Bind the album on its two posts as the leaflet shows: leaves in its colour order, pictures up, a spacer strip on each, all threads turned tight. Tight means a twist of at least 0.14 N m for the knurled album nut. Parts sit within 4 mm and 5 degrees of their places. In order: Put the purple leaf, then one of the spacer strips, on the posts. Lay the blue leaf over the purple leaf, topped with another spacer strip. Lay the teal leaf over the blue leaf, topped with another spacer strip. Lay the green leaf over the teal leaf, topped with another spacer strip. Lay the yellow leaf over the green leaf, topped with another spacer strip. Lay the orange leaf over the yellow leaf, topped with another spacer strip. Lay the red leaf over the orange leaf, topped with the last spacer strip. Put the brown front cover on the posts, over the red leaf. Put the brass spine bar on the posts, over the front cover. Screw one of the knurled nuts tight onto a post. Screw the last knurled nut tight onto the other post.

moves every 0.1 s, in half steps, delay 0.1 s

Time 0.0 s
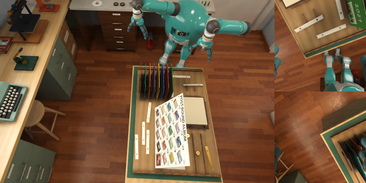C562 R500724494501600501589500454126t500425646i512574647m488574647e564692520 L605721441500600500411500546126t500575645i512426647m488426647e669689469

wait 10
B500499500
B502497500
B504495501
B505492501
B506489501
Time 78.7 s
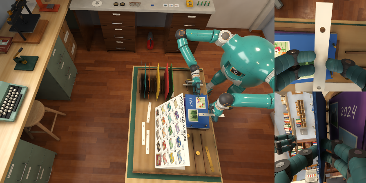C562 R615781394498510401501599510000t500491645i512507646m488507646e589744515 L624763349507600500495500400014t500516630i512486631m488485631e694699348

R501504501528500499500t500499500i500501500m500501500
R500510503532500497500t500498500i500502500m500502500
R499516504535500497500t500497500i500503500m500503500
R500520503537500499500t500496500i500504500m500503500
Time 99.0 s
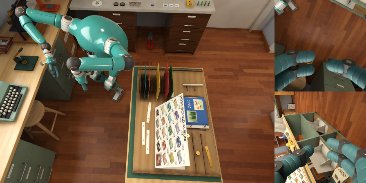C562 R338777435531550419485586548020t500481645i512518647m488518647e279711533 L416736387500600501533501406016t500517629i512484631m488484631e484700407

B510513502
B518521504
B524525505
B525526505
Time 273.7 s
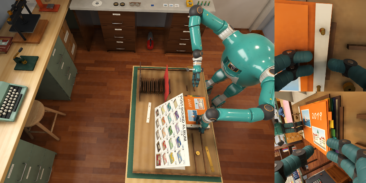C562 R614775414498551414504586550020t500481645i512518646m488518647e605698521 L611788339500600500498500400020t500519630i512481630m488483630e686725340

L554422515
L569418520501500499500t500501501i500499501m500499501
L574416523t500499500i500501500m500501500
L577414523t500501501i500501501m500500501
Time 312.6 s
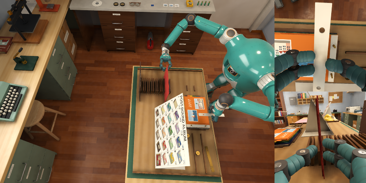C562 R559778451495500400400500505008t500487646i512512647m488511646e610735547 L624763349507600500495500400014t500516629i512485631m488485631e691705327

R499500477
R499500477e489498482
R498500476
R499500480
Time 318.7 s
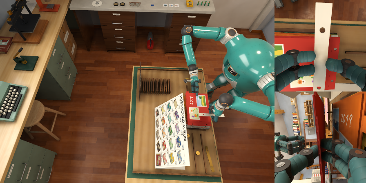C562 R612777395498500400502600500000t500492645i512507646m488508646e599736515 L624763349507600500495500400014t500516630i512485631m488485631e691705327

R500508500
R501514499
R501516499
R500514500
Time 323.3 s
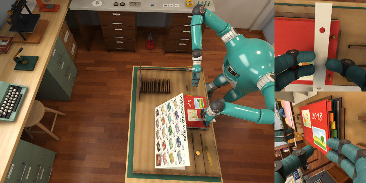C562 R613774414498550414504586550020t500481645i512518647m488518647e611699524 L613780345502600500497500400014t500516630i512485631m488485631e683712327

L484526493
L489518498500500503500
L496508499
L499502499
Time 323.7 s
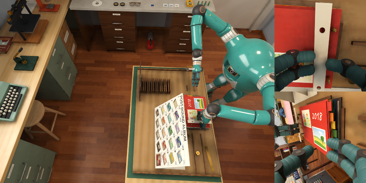C562 R613774414498550414504586550020t500481645i512518647m488518647e611699524 L610784344500600500497500400014t500516630i512485631m488485631e682714327

hold
hold
L500502492
L499504483
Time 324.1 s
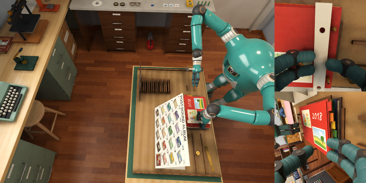C562 R613774414498550413504586550020t500481645i512518647m488518647e611699524 L610785343500600500497500400014t500516630i512485631m488485631e682714327

L501504479
L499504480
L500508489
L498510496
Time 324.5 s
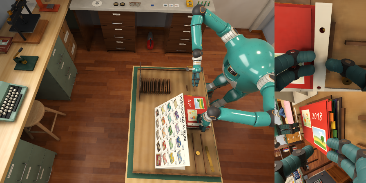C562 R613774414498550414504586550020t500481645i512518647m488518647e611699524 L610786339500600500497500400014t500516630i512485631m488485631e682715327

L500512500
L500510500
L500506500
L500502500
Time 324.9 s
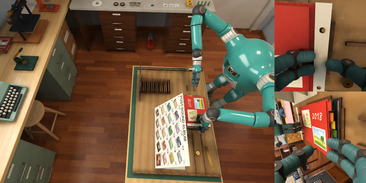C562 R613774414498550414504586550020t500481645i512518647m488518647e611699524 L610788339500600500497500400014t500516630i512485631m488485631e682716326

hold
hold
L501504499
L501508499500502500500
L501512499
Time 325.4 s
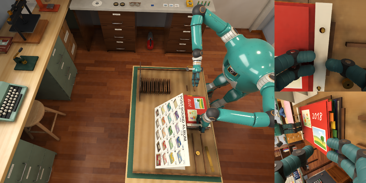C562 R613774414498550413504586550020t500481645i512518647m488518647e611699524 L610789339500600500497500400014t500516630i512485631m488485631e682716326

L500514500t500497498i500502499m500501499e499498501
L500510500t500499499i500501500m500501500
Lt500501500i500499500m500499500
Lt500503500i500498500m500498500
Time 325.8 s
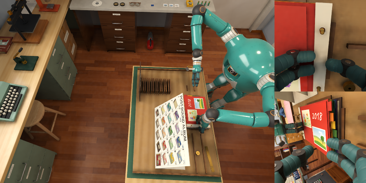C562 R613774414498550413504586550020t500481645i512518647m488518647e611699524 L610791339500600500496500400014t500516630i512485631m488485631e682716327

Lt500503500i500497500m500497500
Li500497500m500497500
hold
Li500497500m500498500
Li500498501m500498501
Li500498501
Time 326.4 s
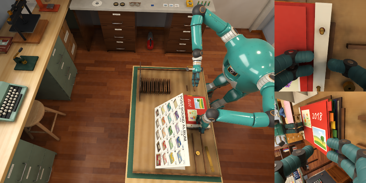C562 R613774414498550413504586550020t500481645i512518647m488518647e611699524 L610791339500600500497500400020t500519630i512482630m488482630e682716326

Li500498501m500498501
hold
Li500498501
L500498500i500499501m500499501
L500478500t500497499i500501500m500502500
L499454501t500496499i500503499m500503499
L499430501t500496498
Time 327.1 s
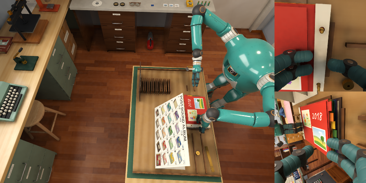C562 R613774414498550414504586550020t500481645i512518647m488518647e611699524 L610786339500600500496500400018t500517629i512482631m488483631e682714327

L500418500t500501501i500501500m500501500
L500424500t500500499i500501500m500501500
L500444500499500499500t500502501i500499500m500499500
L500470500t500500501i500501500m500500501
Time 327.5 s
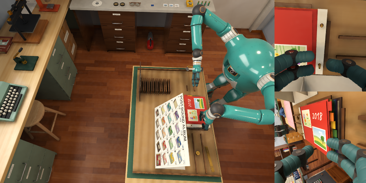C562 R613774414498550413504586550020t500481645i512518647m488518647e611699524 L610770339500600500497500400016t500517628i512484630m488484630e684710328

hold
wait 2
Lm500500499
B499497503
Li500499500 B496493509
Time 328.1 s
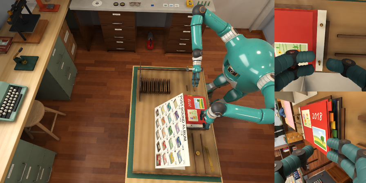C562 R613774414498550414504586550020t500481645i512518647m488518647e611699524 L610770339500600500497500400016t500517630i512485630m488484631e684709328

B494488515
B492483521
B490478527
B488474532
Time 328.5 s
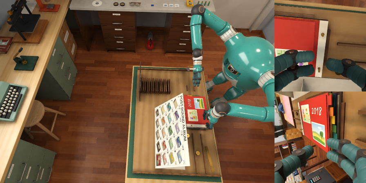C562 R617774415504550414501586550020t500481645i512518647m488518647e608699525 L618770340500600500503500400016t500517630i512484630m488484630e692709334

B486470536
B485467540
B484465543
B484464545
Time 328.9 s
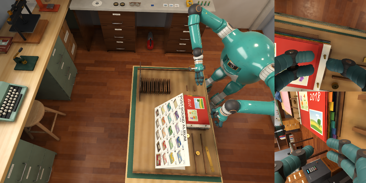C562 R624774418514550415495586550020t500481645i512518647m488518647e602699526 L634769344500600500514500401016t500517630i512484630m488484630e708709347

B483463546
B483462547
B483462547
B484463545
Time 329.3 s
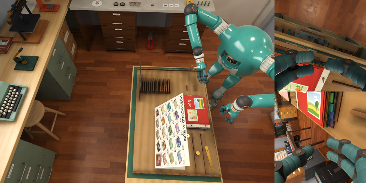C562 R631774423526550417488586549020t500481645i512518647m488518647e595699527 L652769351500600500528500404016t500517630i512484630m488484630e725709364

B484465542
B485468540
B487471536
B489474532
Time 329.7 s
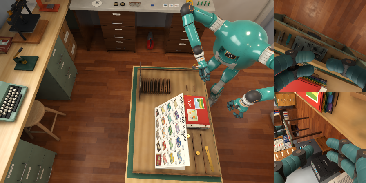C562 R637774428535550421483586547020t500481645i512518647m488518647e588699526 L666769359500600500540500408016t500517630i512484630m488484630e737709380

B490478527
B492483521
B494488515
B496493509
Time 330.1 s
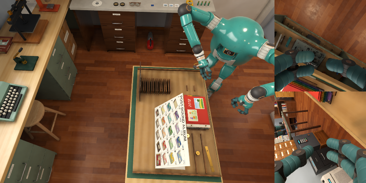C562 R640774431541550424479587546020t500481645i512518647m488518647e585699526 L674769364500600500546500411016t500517630i512484630m488484630e743709390

B499496505
B502494507
B505487515
B507478524
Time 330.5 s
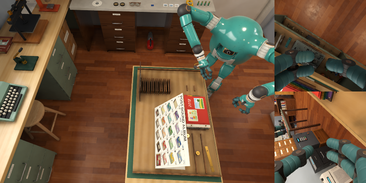C562 R640774430543550425478586545020t500481645i512518647m488518647e582699524 L676770364500600500548500412016t500517630i512484630m488484630e744709393

B508472531
B509470533
B509473531
B507478525
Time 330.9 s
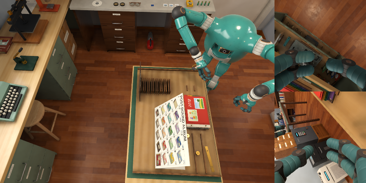C562 R637774429549550429474587543020t500481645i512518647m488518647e571699517 L678769367500600500556500417016t500517630i512484630m488484630e744709401

B505485517
hold
hold
hold
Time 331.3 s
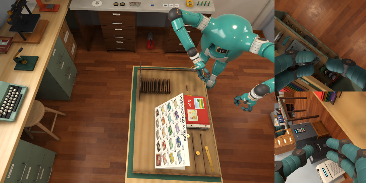C562 R636774429552550431473586542020t500481645i512518647m488518647e567699514 L679769367501600500558500419016t500517630i512484630m488484630e744709404

hold
hold
hold
hold
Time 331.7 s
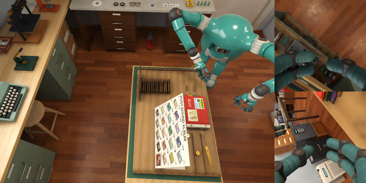C562 R636774428552550431473586542020t500481645i512518647m488518647e567699514 L680769367500600500558500419016t500517630i512484630m488484630e744709404

hold
R473498502495500509500t500504500i500495500m500495500
R444496508489502517500
R417494513484502526500t500504500i500495500m500495500e482496560
R400494514481502532500i500498499m500498499e476508573
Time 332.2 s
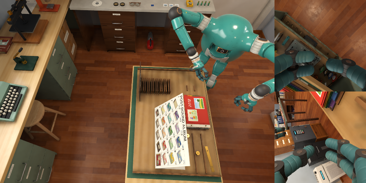C562 R628773429547550427466586538014t500484645i512515647m488514647e565698522 L680770367500600500558500419016t500517630i512484630m488484630e744709404

R389494514479502535500t500509496i500492497m500492497e472518580
R387494515480504536500t500502499i500497499m500497499e475524580
R387496515480504536500t500508497i500493498m500493498e477532580
R387498515480502536500t500511495i500491496m500491496e480542577
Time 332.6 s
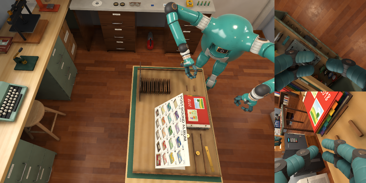C562 R604772432532549419445579526003t500489643i512509645m488509645e559703539 L679769367500600500558500419016t500517630i512484630m488484630e744709404

R386496517477502536500t500498501i500501501m500501501e483550577
R390494518479502535500t500494504i500506503m500506503e487548575
R410496520484502529500t500492504i500507503m500507503e494542560
R434496521488502522500
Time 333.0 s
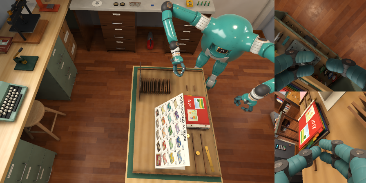C562 R580770435519542411427566515003t500489644i512509646m488509646e557713555 L680769367500600500558500419016t500517630i512484630m488484630e744709404

R447498519488502519500
R450498519489502517500
R462500517492502512500
R476498514496502507500
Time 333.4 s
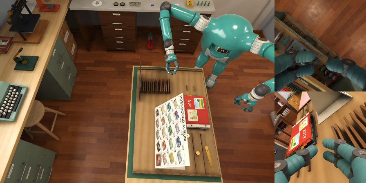C562 R568770439513537408418557511008t500487645i512512646m488512647e557720563 L680769367500600500558500419016t500517630i512484630m488484630e744709404

R483498509496500504500
R485498508496500504500
R485502510496500504500
R483498509496500504500
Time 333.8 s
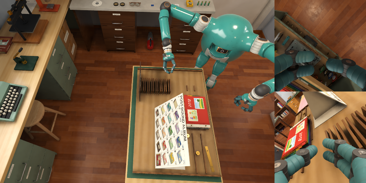C562 R565769442510535407416554511008t500487645i512512646m488512647e557722566 L680770367500600500558500419016t500517630i512484630m488484630e744709404

R483498509496498504500
R482500511496498504500e502504513 Le501500499
R483500512496498504500e502494510
R483494512496496504500e503488508
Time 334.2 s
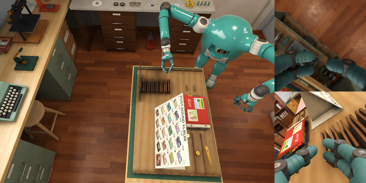C562 R561769444508533406414550511008t500487645i512512646m488512647e558722569 L680769367500600500558500419016t500517630i512484630m488484630e744709404

R483506512499496504500
R479500513497498506500
R456496530491500513500
R427496552485502525500
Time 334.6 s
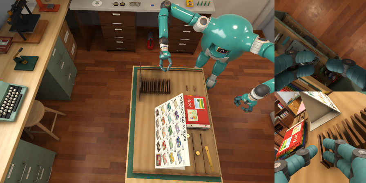C562 R557769446508530405412547508008t500487645i512512646m488512647e559721572 L680770367500600500558500419016t500517630i512484630m488484630e744709404

R409496566483502530500
R405496567481502532500
R403496566481502532500
R403496566481502532500
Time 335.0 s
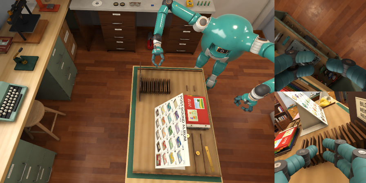C562 R537768460501518402404527504008t500487645i512512646m488512647e563719577 L680769367500600500558500419016t500517630i512484630m488484630e744709404

R406494566481502529500
R409494563481504529500
R424496552485504525500
R442498539488502519500
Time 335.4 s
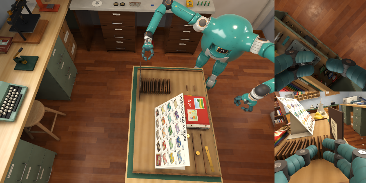C562 R517767473496505400400506504008t500487645i512512646m488512647e562721576 L680769367500600500558500419016t500517630i512484630m488484630e744709404

R465498522492500512500
hold
hold
hold
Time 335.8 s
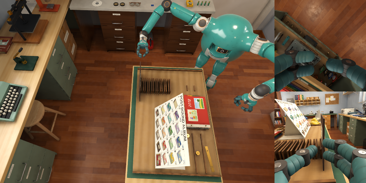C562 R511766477496500400400500504008t500487645i512512646m488512647e560722575 L680769367500600500558500419016t500517630i512484630m488484630e744709404

R496516477t500496500i500504500m500504500
R493532455500502500500
R491544437m500504500
R488546431
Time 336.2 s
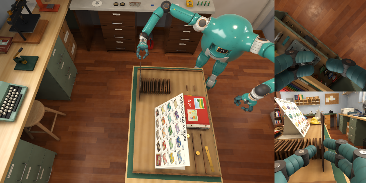C562 R510770471495500400400500505014t500484645i512515646m488515647e557727569 L680769367500600500558500419016t500517630i512484630m488484630e744709404

R491538434
R494522442
R495510446
R497504448
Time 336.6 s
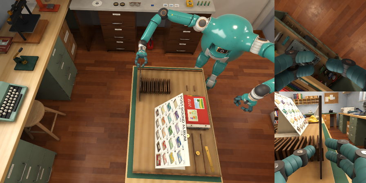C562 R508777457495500400400500505016t500483645i512516646m488516647e553735560 L680769367501600500558500419016t500517630i512484630m488484630e744709404

R497500448
R497498448
R498500449
R498500449
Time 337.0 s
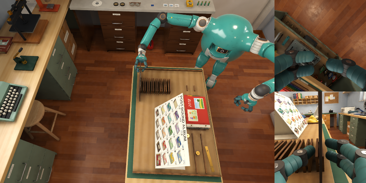C562 R508777446495500400400500505016t500483645i512516646m488516647e552739553 L680769367501600500558500419016t500517630i512484630m488484630e744709404

R498500452
R497500456
R498498473
R500500492
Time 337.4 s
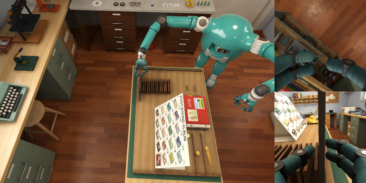C562 R507777436495500400400500505016t500483645i512516646m488516647e551741546 L680770367501600500558500419016t500517630i512484630m488484630e744709404

hold
Rt500504500i500496500m500496500
R500500500i500495500m500495500
Rt500504500m500495500
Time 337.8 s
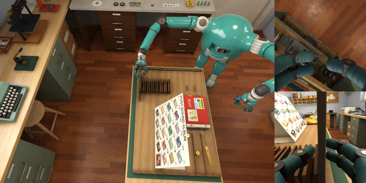C562 R507777436495500400400500505013t500484645i512514647m488515647e551741546 L680769367500600500558500419016t500517630i512484630m488484630e744709404

Rt500504500i500495500m500495500
Rt500504500i500495500m500495500
Rt500504500i500495500m500495500
Rt500504500i500495500m500495500
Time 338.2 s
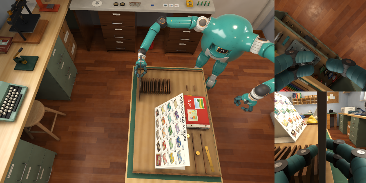C562 R507777436495500400400500505003t500489645i512509647m488509647e551741546 L680769367500600500558500419016t500517630i512484630m488484630e744709404

Rt500505498i500496498m500497498
Rt500514492i500489494m500490494
Rt500523486i500482490m500483490
Rt500524486i500481490m500482491
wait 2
R501490517 L504492525501496499500
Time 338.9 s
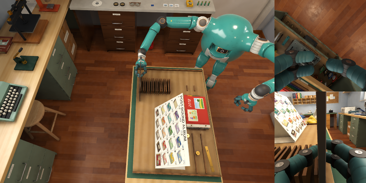C562 R508777436495500400400500505000t500491644i512507646m488506646e551741546 L680769367500600500558500419016t500517630i512484630m488484630e744709404

R501476531 L508484556503494497500
R501450531 L512474584504490496500
R502430518 L513472597505488494500
R503418506498500493500 L513476586505488494500
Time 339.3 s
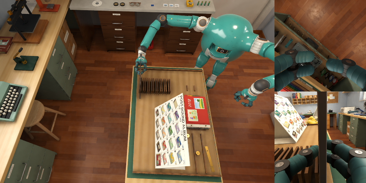C562 R508770441495500400400500505000t500492644i512507646m488506646e552735553 L681765381503600502563500422016t500517630i512484630m488484630e750706406

R506416500499500483500 L509482563504492496500
R511424500497500468500 L506490535503496497500
R516440501497500453500
R517450499497500445500
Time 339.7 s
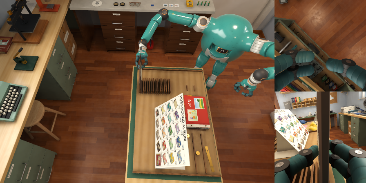C562 R509754442495500400402517505000t500492644i512507646m488506646e554728558 L683762392505600504567499425016t500517630i512484630m488484630e752705408

R518454498495500444500
R520454499495500444500
R520456499495500444500
R517454499495500444500
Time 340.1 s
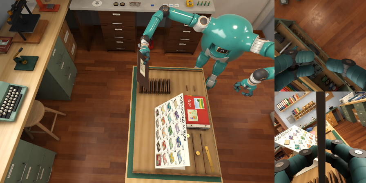C562 R513744441495500400417556505000t500492644i512507646m488506646e555724562 L683762392505600504567500425016t500517630i512484630m488484630e752705408

R518456498495500444500
R517460499495500449500
R514468499497500459500
R507482498498500476500
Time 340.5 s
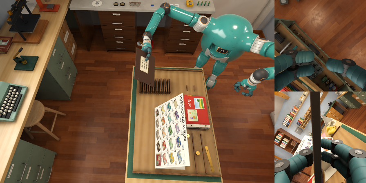C562 R517735441495500400444583503000t500492644i512507646m488506646e557722565 L683762392505600504567500425016t500517630i512484630m488484630e752705408

hold
hold
hold
hold
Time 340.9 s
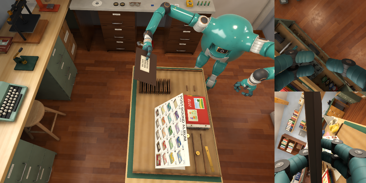C562 R518734441495500400450587503000t500492644i512507646m488506646e557722565 L683762392505600504567500425016t500517630i512484630m488484630e752705408

B500502498
B501506493
R501498501 B502510488
B502514484
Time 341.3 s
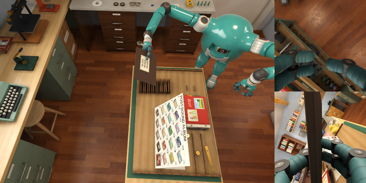C562 R518734443493500400450587503000t500492644i512507646m488506646e559722566 L682762391505600504566499425016t500517630i512484630m488484630e752705405

L501500499 B502518481
B503522476
R501498499 B504525472
B505528468
